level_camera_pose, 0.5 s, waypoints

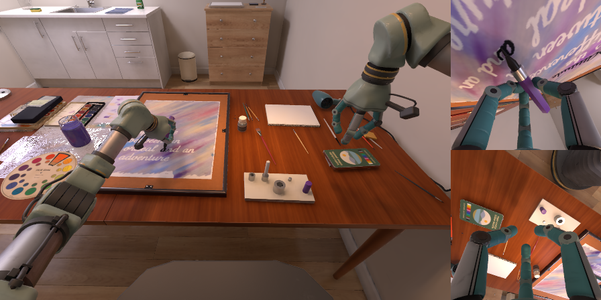R 324 330 425, 0 100 0, -100 0 5, 34, tips 0 -25 146, 22 13 147, -22 13 147. L -225 497 644, 15 77 63, -97 0 23, 10, tips 0 20 146, 5 -8 143, -7 -8 142. Base. Head 0 42. Camera 1309, 0 67 74, 100 0 0
R581582356500600500400500505034t500500500i500500500m500500500 L444624411515577563403500523010t500500500i500500500m500500500 B500500500 E500500

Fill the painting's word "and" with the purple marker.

Rm500501500 L446624411515577563403500523000t500478488i484515486m515511489
